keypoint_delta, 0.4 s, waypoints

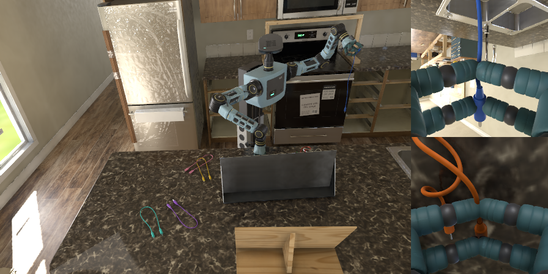R 234 1122 1424, -2 100 1, 38 0 92, 0, tips 19 -5 107, 19 6 107, -19 4 104, -19 -6 104. L 923 660 1871, 38 58 -72, 88 0 47, 0, tips 19 4 107, 19 -7 110, -19 -10 107, -19 10 107. Base. Camera 1146, -5 54 84, 100 8 0

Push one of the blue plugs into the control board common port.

R502384503529498482535498489t500511492i500484486m500489489r500511490 L500500500500500500500500500t500488489i500520479m500518483r500482485 B499500500
